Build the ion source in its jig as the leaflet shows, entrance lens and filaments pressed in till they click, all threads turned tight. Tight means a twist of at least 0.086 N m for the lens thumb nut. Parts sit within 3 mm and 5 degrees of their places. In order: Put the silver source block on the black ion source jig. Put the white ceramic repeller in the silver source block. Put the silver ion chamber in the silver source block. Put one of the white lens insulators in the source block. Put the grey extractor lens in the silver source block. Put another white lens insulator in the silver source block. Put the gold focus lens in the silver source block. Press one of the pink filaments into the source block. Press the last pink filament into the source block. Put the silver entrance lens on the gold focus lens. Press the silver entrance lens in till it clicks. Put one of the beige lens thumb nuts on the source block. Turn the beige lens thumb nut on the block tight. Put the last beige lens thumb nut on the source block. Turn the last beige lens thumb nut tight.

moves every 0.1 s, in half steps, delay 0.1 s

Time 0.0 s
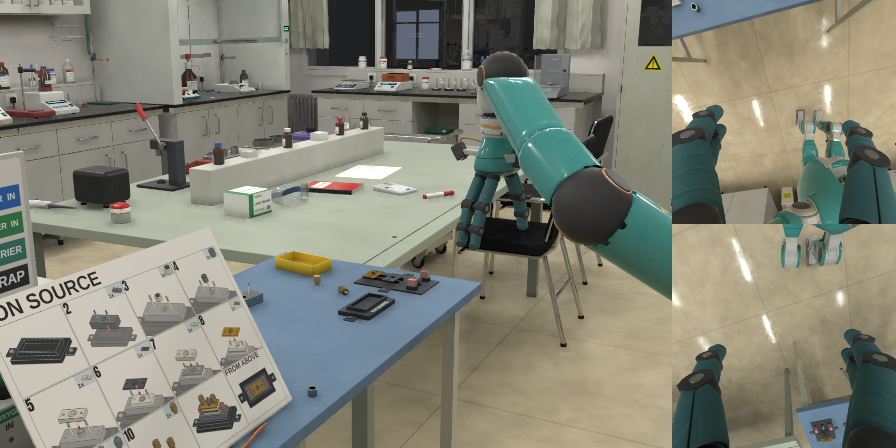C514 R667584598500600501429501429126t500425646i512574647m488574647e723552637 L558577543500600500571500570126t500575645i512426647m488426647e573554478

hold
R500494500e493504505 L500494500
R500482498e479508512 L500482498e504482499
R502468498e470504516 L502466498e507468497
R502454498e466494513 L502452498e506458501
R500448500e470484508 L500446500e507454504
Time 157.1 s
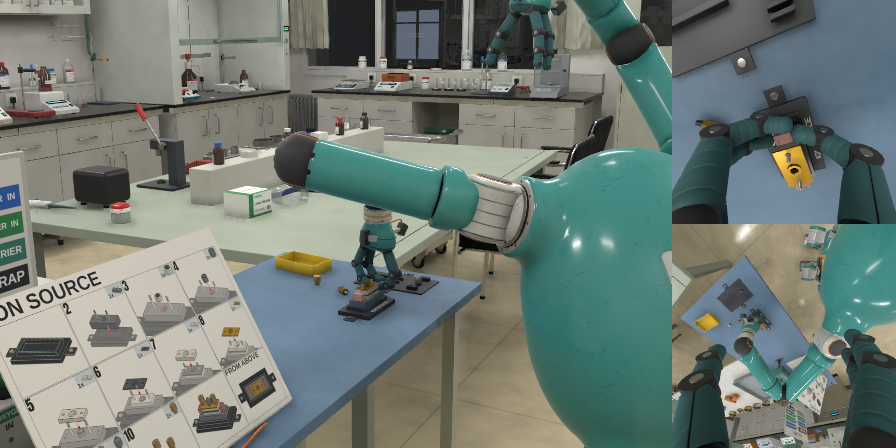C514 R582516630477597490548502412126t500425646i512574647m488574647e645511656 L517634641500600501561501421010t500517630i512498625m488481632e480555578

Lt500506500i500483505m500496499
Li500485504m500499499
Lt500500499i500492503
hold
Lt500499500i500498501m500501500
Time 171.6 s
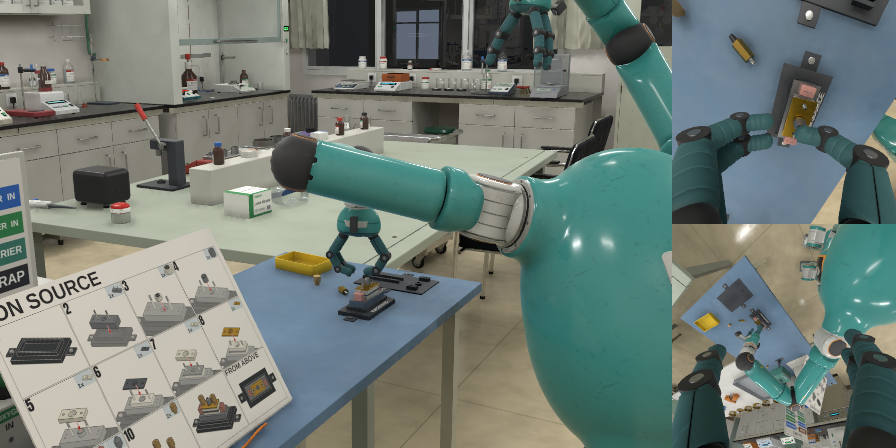C514 R582516630477597490548502412126t500425646i512574647m488574647e645511656 L507625634499600500595501468020t500519629i512482631m488482630e480554565

L502510500
L500510500
L498510500t500500501
L498512500
L498512500t500501503
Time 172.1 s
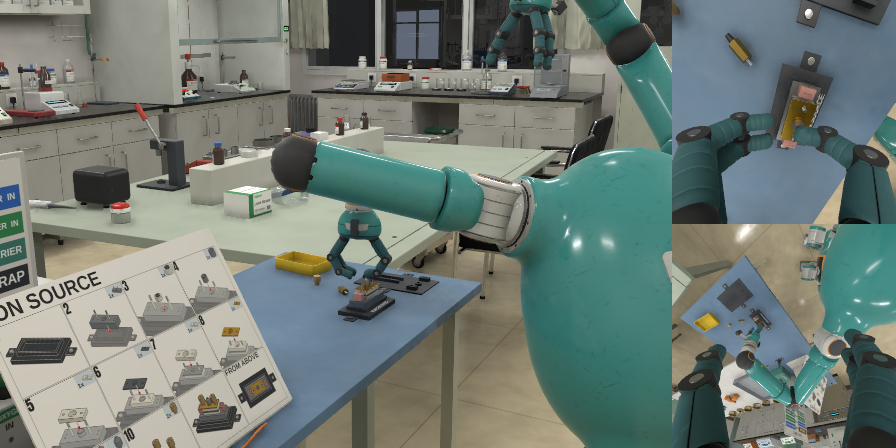C514 R582516630477597490548502412126t500425646i512574647m488574647e645511656 L507626634500600500595500468019t500518627i512482631m488482630e480554566

L498516500
L496518499t500502504
L496518499t500503505
L496500501
Lt500504507
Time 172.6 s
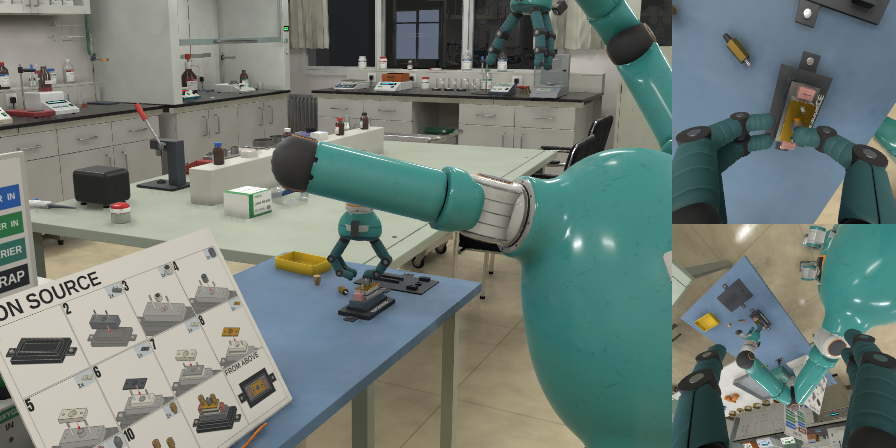C514 R583516629477597490548502412126t500425646i512574647m488574647e645511656 L507627634500600500595500468018t500517626i512482631m488482630e480554566

L498504502500500500500
L500506500t500504504
Lt500504504
hold
L498498500500498502500t500506504i500499500
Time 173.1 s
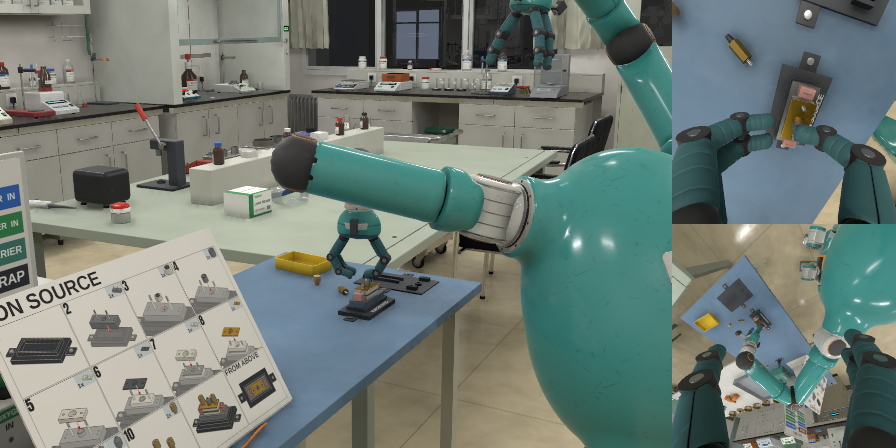C514 R582516630477597490548502412126t500425646i512574647m488574647e645511656 L507626634500600500595500468019t500518630i512482631m488482630e480554566

L498484500500494502500
L493474496500482500500
L480472489500466500500t500500498
L463482480500450500500t500497497
L450492475500442500500t500497496
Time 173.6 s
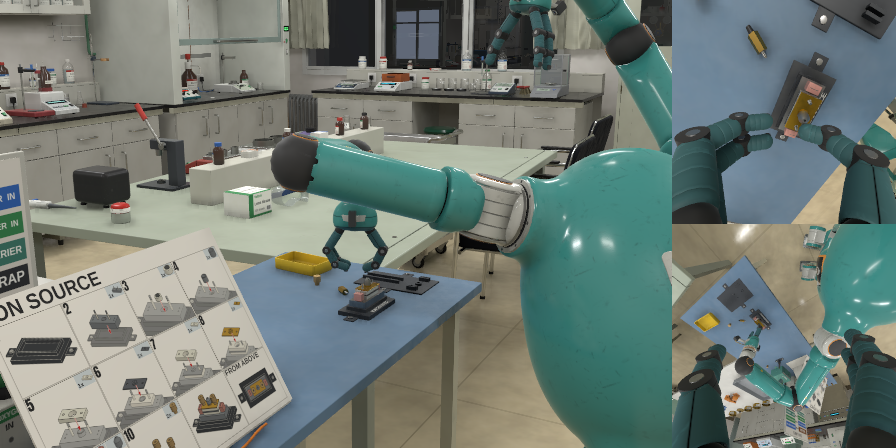C514 R582516630477597490548502412126t500425646i512574647m488574647e645511656 L503621632500600500600500492024t500522632i512481631m488482630e481554561

L443498471500438500500t500498498
L443500471500438502500
L443502469500436502500
L443504469500438500500
L443504469500438500500
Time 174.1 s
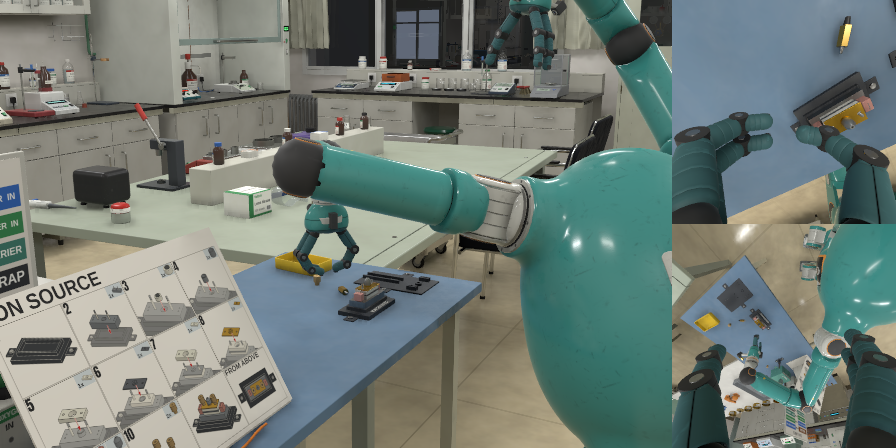C514 R582516630477597490548502412126t500425646i512574647m488574647e645511656 L487621624500600500588500548022t500521630i512481631m488482630e483554550

L443504471500438500500
L443502471500436502500
L445502470500438502500
L443504469500438502500e505508478
L443504469500436500500e504508482
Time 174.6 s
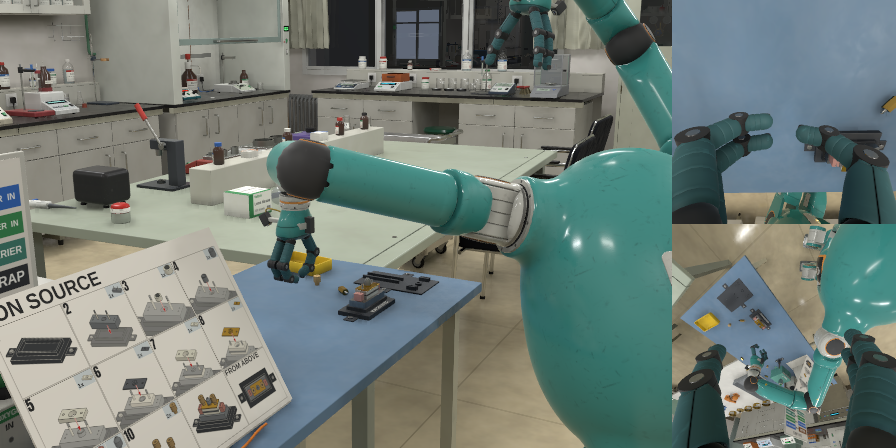C514 R582516630477597490548502412126t500425646i512574647m488574647e645511656 L474621617500600500551500586022t500521630i512481631m488482630e484553544

L445502472500438500500
L443504469500438500500
L443502471500438502500
L443504471500438502500
L445504472500438500500
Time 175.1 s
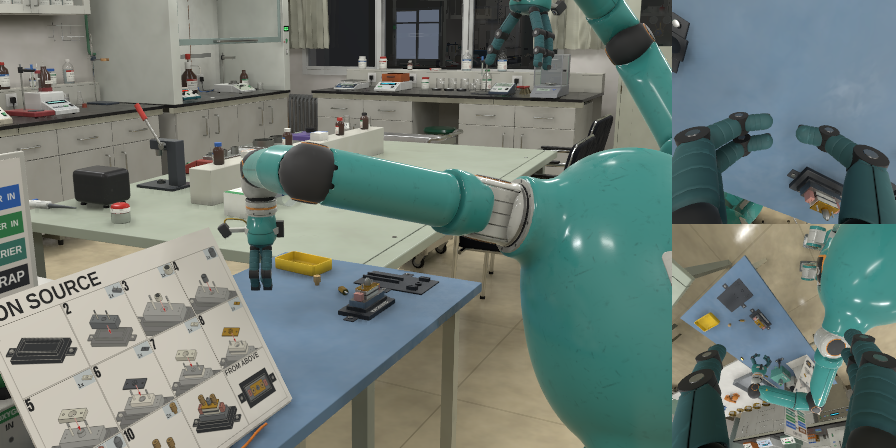C514 R582516630477597490548502412126t500425646i512574647m488574647e645511656 L457622608500600500489500599022t500521630i512481631m488482630e486554540

L443502469500438500500
L443502469500438502500
L443502471500438502500
L445504472500438500500
L445504472500438500500
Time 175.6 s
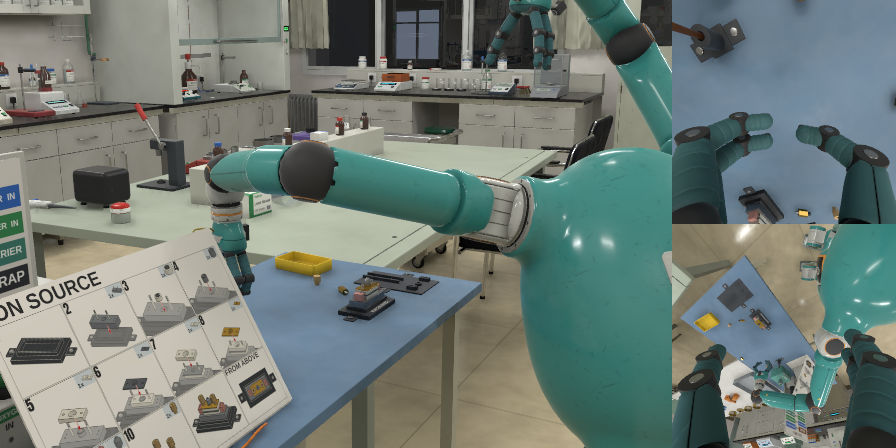C514 R582516630477597490548502412126t500425646i512574647m488574647e645511656 L442623600501600500436500577022t500521630i512481631m488482630e485553541

L443504469500436502500e494508511
L443502469500436502500
L443502469500438502500
L443504469500438500500
L443504471500438500500
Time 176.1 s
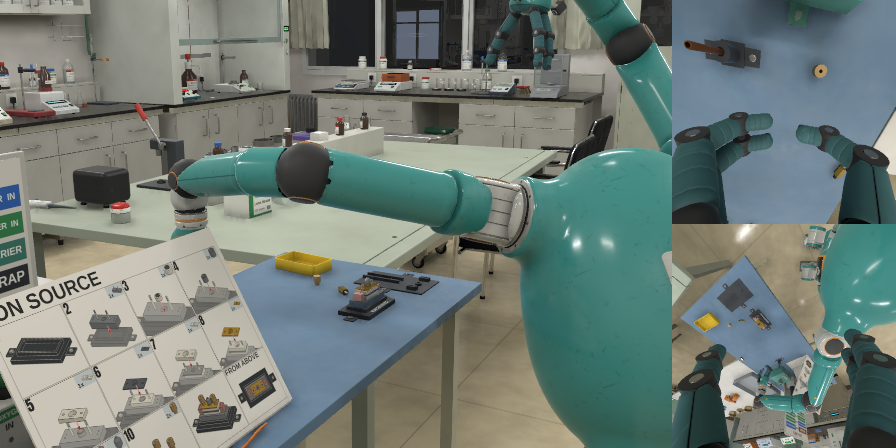C514 R582516630477597490548502412126t500425646i512574647m488574647e645511656 L427624592501600500404501529022t500521630i512481631m488482630e484555545

L445506472500438502500
L451510473500442502500
L456514476500448502500
L467518483500462502500
L480522489500478500500
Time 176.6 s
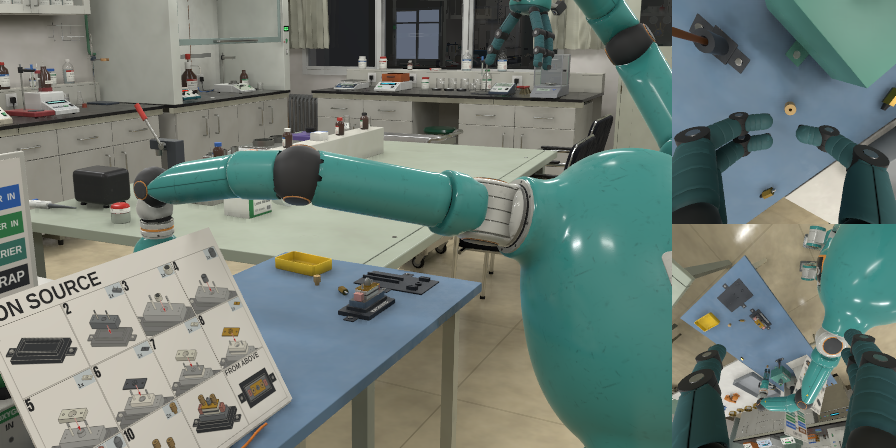C514 R582516630477597490548502412126t500425646i512574647m488574647e645511656 L414627586500600500402500479022t500521630i512481631m488482630e481557554

L491518496500488500500
hold
L500502500
hold
hold
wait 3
